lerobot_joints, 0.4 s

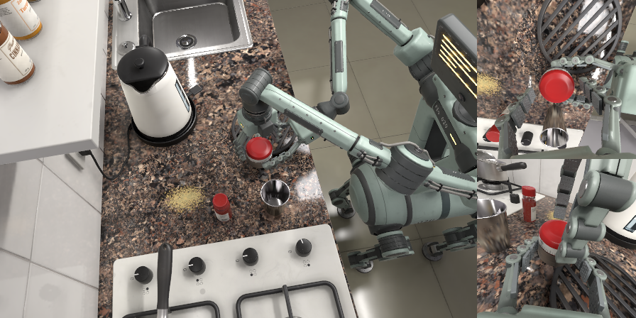R joints 128 33 -118 124 -141 60 102, 623 -22 58, 90 23 -38, 24 -97 0, 71. L joints 124 -1 -112 43 -51 101 -27, 633 -19 100, 0 0 -100, -93 -37 0, 91. Torso joints 232. Camera 700 476 940, -1 -49 -87, -99 15 -7
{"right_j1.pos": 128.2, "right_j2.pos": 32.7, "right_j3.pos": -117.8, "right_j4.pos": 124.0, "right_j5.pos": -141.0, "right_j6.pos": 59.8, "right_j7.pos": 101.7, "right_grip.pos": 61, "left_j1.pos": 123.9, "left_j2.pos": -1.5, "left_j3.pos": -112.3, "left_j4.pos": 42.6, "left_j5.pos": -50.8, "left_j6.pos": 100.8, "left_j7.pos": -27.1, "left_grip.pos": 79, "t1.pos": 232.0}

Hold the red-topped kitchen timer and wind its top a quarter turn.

{"right_j1.pos": 128.3, "right_j2.pos": 32.7, "right_j3.pos": -117.8, "right_j4.pos": 124.1, "right_j5.pos": -141.0, "right_j6.pos": 59.9, "right_j7.pos": 101.7, "right_grip.pos": 53, "left_j1.pos": 125.9, "left_j2.pos": -2.2, "left_j3.pos": -111.2, "left_j4.pos": 38.4, "left_j5.pos": -50.5, "left_j6.pos": 105.2, "left_j7.pos": -28.9, "left_grip.pos": 79, "t1.pos": 232.1}
